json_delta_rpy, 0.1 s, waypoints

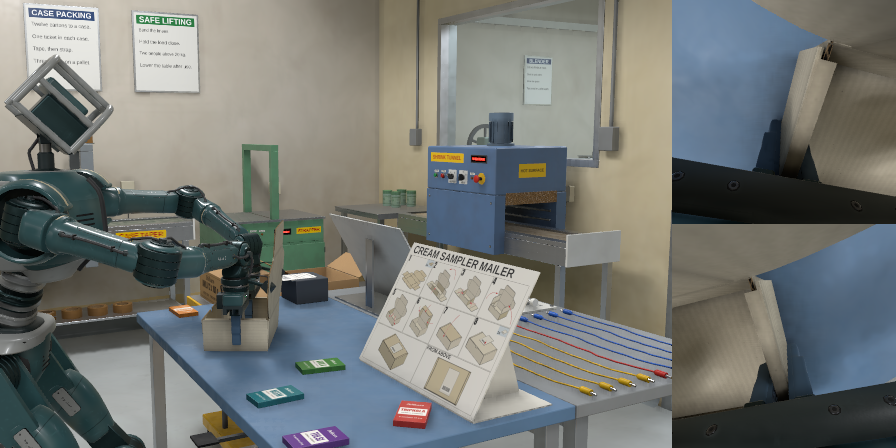R 472 -62 830, 0 0 -100, -10 -99 0, 9. L 493 173 815, 0 0 -100, -11 -99 0, 9. Base. Camera 573 -1798 1327, 8 99 -13, 100 -8 -1

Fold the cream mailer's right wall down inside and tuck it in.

{"right": {"position": {"x": -0.2, "y": -2.1, "z": -15.8}, "rotation": {"roll": 0.1, "pitch": 0.1, "yaw": 0.4}, "grip": 0.07}, "left": {"position": {"x": 0.3, "y": -0.1, "z": -1.9}, "rotation": {"roll": -0.2, "pitch": -0.1, "yaw": 0.3}, "grip": 0.06}, "base": {"forward": 0.1, "left": 0.2, "turn_left": 0.0}}
